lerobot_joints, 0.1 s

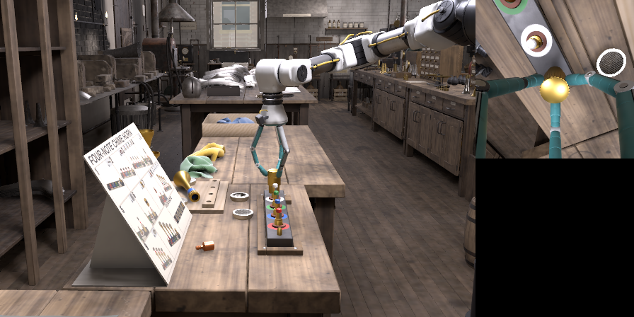R joints 22 78 -36 116 74 -85 112, 423 -470 96, -3 0 -100, 20 -98 0, 34, tips 0 -23 198, 19 12 199, -21 13 199. Torso joints 485. Base. Camera 1003 916 471, -31 -93 -22, -95 32 -1
{"j1.pos": 22.4, "j2.pos": 77.6, "j3.pos": -36.2, "j4.pos": 116.2, "j5.pos": 74.2, "j6.pos": -85.1, "j7.pos": 111.8, "grip.pos": 20, "thumb_x.pos": 0.0, "thumb_y.pos": -23.2, "thumb_z.pos": 198.4, "index_x.pos": 19.4, "index_y.pos": 11.8, "index_z.pos": 198.9, "middle_x.pos": -20.9, "middle_y.pos": 13.4, "middle_z.pos": 199.0, "t1.pos": 484.9, "forward.pos": 0.0, "left.pos": 0.0, "turn_left.pos": 0.0}

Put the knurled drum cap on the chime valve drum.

{"j1.pos": 20.6, "j2.pos": 77.7, "j3.pos": -34.0, "j4.pos": 115.6, "j5.pos": 75.2, "j6.pos": -84.6, "j7.pos": 144.6, "grip.pos": 11, "thumb_x.pos": 0.0, "thumb_y.pos": -4.9, "thumb_z.pos": 193.2, "index_x.pos": -5.2, "index_y.pos": -1.7, "index_z.pos": 189.9, "middle_x.pos": 5.5, "middle_y.pos": -2.6, "middle_z.pos": 188.6, "t1.pos": 484.9, "forward.pos": 0.0, "left.pos": -0.1, "turn_left.pos": 0.0}
